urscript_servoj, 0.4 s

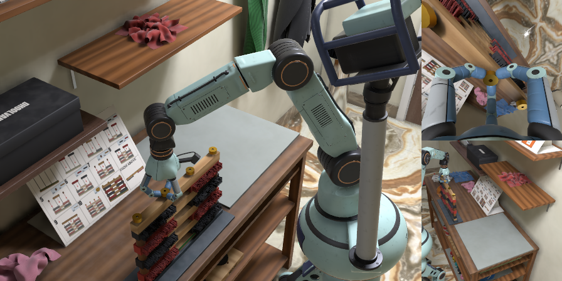R joints -19 17 92 -3 63 -61, 466 163 286, 0 0 -100, 15 99 0, 20, tips 0 -19 132, 15 8 132, -16 8 132. Torso joints 285. Base. Camera 191 1180 1289, 11 -78 -61, -99 -14 -1
servoj([-0.3399, 0.3017, 1.6101, -0.0451, 1.1071, -1.0655])
rq_move(219)
set_thumb([0.000, -0.019, 0.132])
set_index([0.015, 0.008, 0.132])
set_middle([-0.016, 0.008, 0.132])
set_torso([0.285])
set_base([0.000, 0.000, 0.0000])

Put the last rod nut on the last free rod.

servoj([-0.3387, 0.3034, 1.6094, -0.0415, 1.1003, -0.1153])
rq_move(246)
set_thumb([0.000, -0.015, 0.129])
set_index([0.009, 0.005, 0.128])
set_middle([-0.010, 0.004, 0.128])
set_base([0.000, 0.000, 0.0001])
